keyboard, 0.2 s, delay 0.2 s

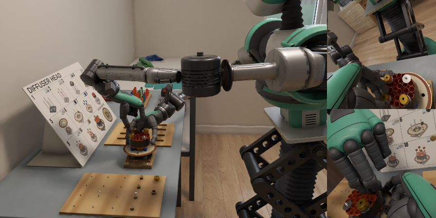R -87 417 846, -9 50 -86, -100 -2 9, 46, tips 17 5 124, 15 89 126, 6 44 74, -10 40 66, -21 39 59. L -107 368 844, 1 100 1, -90 1 -44, 8, tips 15 -34 124, 23 -59 125, 6 -56 124, -10 -43 56, -22 -42 51. Base. Camera 1296, -1 34 94, 100 2 0

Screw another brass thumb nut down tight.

R> x1 L> q24 z6 thumb 0 3 0 index -1 -3 0 middle 0 -3 0
